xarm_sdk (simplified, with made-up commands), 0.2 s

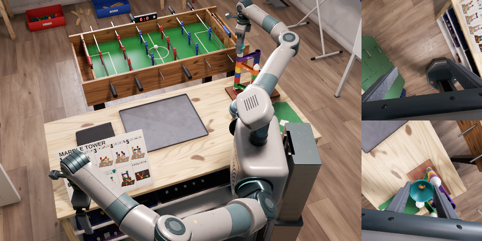R 28 -866 368, 1 1 -100, -34 -94 -1, 55. L 628 272 500, 0 0 -100, 0 -100 0, 128. Base. Camera 295 916 1610, 3 -70 -72, -100 -3 -2
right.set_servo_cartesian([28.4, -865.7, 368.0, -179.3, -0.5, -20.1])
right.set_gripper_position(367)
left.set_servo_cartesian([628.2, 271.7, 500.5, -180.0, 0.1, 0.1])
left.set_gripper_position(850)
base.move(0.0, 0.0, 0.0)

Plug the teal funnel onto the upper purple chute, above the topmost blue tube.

right.set_servo_cartesian([-39.4, -916.8, 370.2, -180.0, 0.0, -20.2])
right.set_gripper_position(304)
left.set_servo_cartesian([628.2, 271.4, 500.7, -180.0, 0.1, 0.1])
base.move(-0.1, 0.0, 0.0)
